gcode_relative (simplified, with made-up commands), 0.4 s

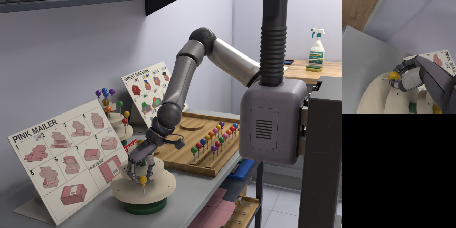R 376 168 137, 2 -5 -100, 68 74 -2, 18, tips 12 22 104, 20 53 105, 4 51 105, -8 36 47. Base. Camera -163 1025 676, 43 -84 -32, -90 -44 -3

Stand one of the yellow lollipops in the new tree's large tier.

G91 G1 X0.0 Y0.5 Z1.3 A0.0 B0.0 C0.0 S16.3
M100 (thumb) -1.4 -19.1 5.2
M100 (index) 0.6 8.1 2.1
M100 (middle) -0.3 11.5 4.7
